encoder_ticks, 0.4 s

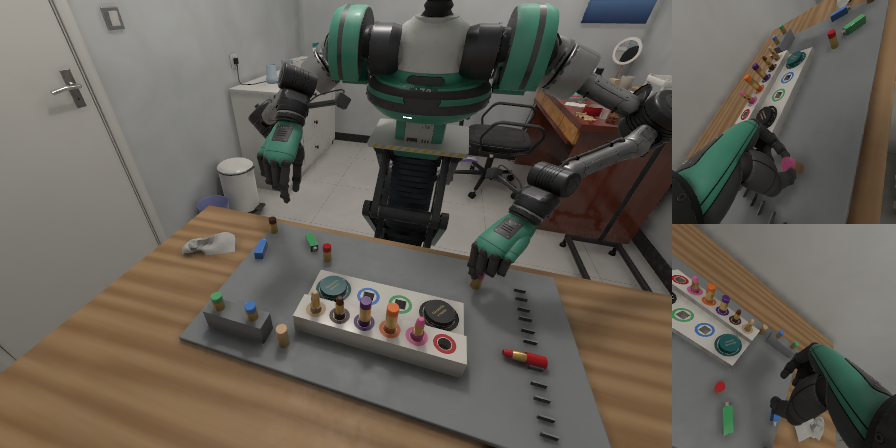R joints 20 48 -14 136 36 -94 40, 428 -219 972, 0 0 -100, 100 1 0, 18, tips 15 24 124, 15 70 125, 6 43 75, -10 40 66, -21 39 59. L joints 22 70 -42 126 54 -46 11, 397 189 834, -1 0 -100, -77 64 1, 7, tips 15 -30 124, 16 -60 126, 7 -43 67, -10 -40 59, -21 -40 54. Torso joints 275. Base. Camera 928 51 1292, -77 -26 -59, -32 95 0
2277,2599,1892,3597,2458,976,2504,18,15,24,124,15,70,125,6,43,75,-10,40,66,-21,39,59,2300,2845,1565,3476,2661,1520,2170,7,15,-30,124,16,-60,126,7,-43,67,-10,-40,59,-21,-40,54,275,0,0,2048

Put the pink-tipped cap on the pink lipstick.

2278,2599,1892,3595,2459,977,2503,18,15,24,124,15,70,125,6,43,75,-10,40,67,-21,39,59,2383,2786,1579,3461,2703,1420,2157,0,16,-41,121,18,-49,122,7,-43,64,-10,-41,58,-21,-41,52,274,0,0,2048
